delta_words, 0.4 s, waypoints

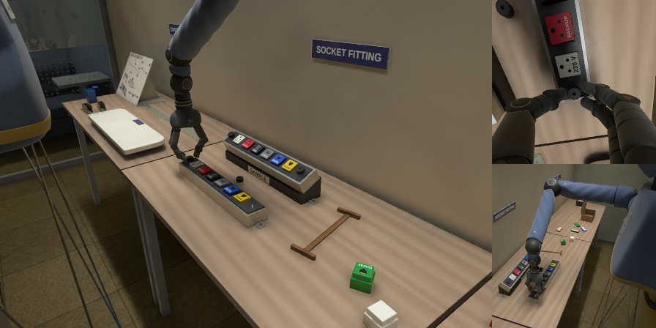R -230 536 1230, 0 100 0, -94 0 -34, 26, tips 0 -25 177, 15 23 178, -15 23 178. Base. Camera 1396, -2 43 90, 100 4 0

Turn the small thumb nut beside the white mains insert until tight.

R left 2 up 2 away 2 ccw 48 close 1t500501500i500500500m500500500 B500500500
